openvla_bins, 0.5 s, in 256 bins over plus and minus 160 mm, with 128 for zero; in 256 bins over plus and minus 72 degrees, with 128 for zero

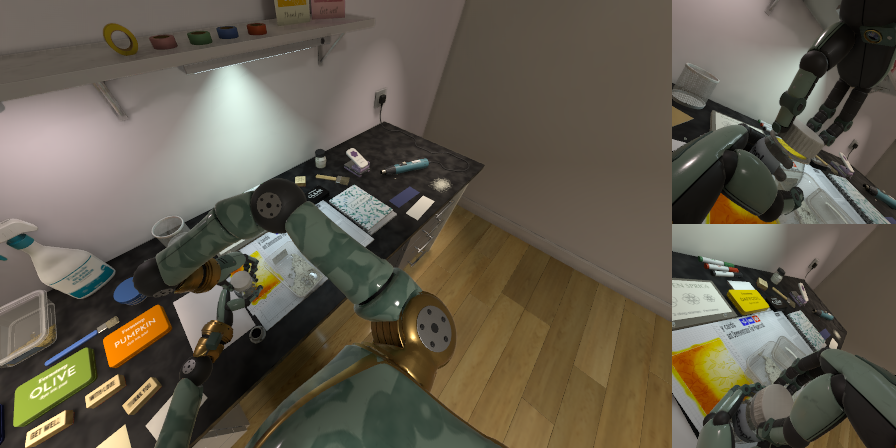R -222 125 519, -4 64 76, 58 -61 55, 36, tips 11 13 105, 20 60 105, 3 62 105. L -202 150 568, 76 -40 51, 64 62 -46, 18, tips 11 -24 102, 17 -57 103, 2 -53 103. Camera 1387, 0 -65 -76

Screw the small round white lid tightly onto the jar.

128 128 128 128 128 128 172 127 110 131 128 143 130 128 137 129 128 128 128 128 128 128 12 128 128 128 128 128 128 128 128 128
